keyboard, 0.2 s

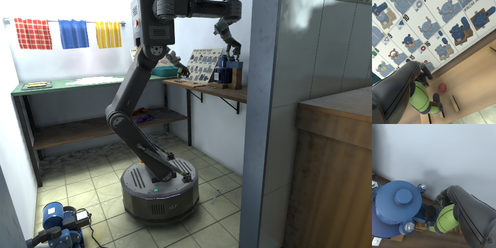R 313 68 1553, 0 100 0, 94 0 34, 27, tips 15 17 124, 15 76 125, 6 43 74, -10 40 65, -22 39 57. L -26 234 1906, -1 100 0, -86 0 -51, 23, tips 16 -21 106, 17 -73 107, 6 -44 74, -10 -41 66, -21 -39 60. Base. Camera 1027, -1 32 95, 100 3 0

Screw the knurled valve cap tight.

R> a1 f1 w1 q23 little 0 0 1
